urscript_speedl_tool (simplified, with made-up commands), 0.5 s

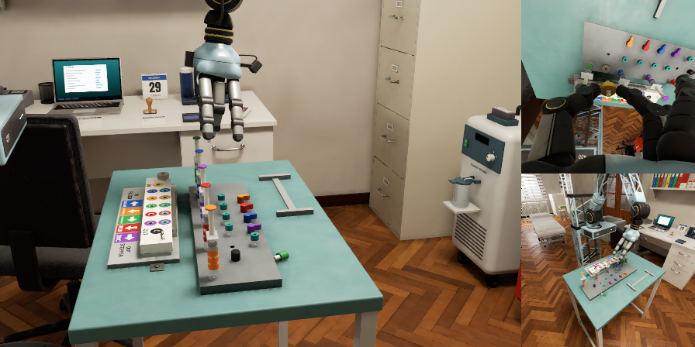R -114 289 1107, -14 98 -11, 33 -6 -94, 25, tips 0 -25 176, 30 115 165, 0 23 178, -30 114 166. Camera 466, 0 34 94, 100 1 0

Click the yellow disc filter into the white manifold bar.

speedl(in_tool([-0.123, -0.054, 0.027, 0.27, -0.08, 1.48]), a=5)
rq_move(237)
set_thumb([0.000, 0.000, 0.000])
set_index([0.000, 0.001, -0.001])
set_middle([0.000, 0.000, 0.000])
set_ring([0.000, -0.004, 0.003])
